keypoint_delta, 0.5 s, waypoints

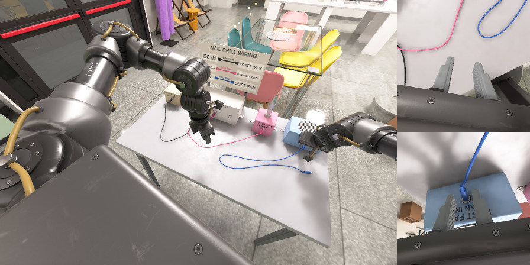R 498 589 418, 23 87 44, -88 0 47, 28. L 30 507 398, 19 98 8, 38 0 -93, 32. Camera 1474, 0 77 64, 100 0 0

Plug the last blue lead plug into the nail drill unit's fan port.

R489437397485509492481510484 L621521495521494502532493506
